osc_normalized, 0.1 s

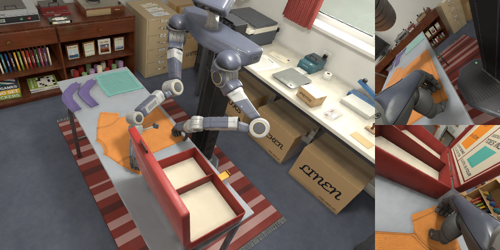R 517 197 16, 1 0 -100, 34 94 0, 42, tips 15 18 124, 21 76 125, 4 75 125, -12 77 122, -27 78 109. L 221 142 15, 0 -1 -100, 0 100 -1, 31, tips 15 -24 124, 21 -69 125, 4 -69 125, -12 -69 122, -27 -71 109. Base. Camera 932 960 1120, -49 -54 -68, -81 56 13

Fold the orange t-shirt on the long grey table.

[0.000, -0.006, 0.001, -0.011, 0.006, -0.001, 0.40, 0.006, 0.063, -0.013, 0.000, -0.035, -0.007, 0.000, -0.019, -0.006, 0.000, 0.000, 0.000, 0.000, 0.000, 0.000, 0.003, -0.007, 0.004, 0.000, 0.000, 0.000, 0.83, 0.006, -0.075, -0.025, -0.006, 0.036, -0.012, 0.000, 0.019, -0.006, 0.000, 0.000, 0.000, 0.000, 0.000, 0.000, 0.000, 0.000, 0.000]
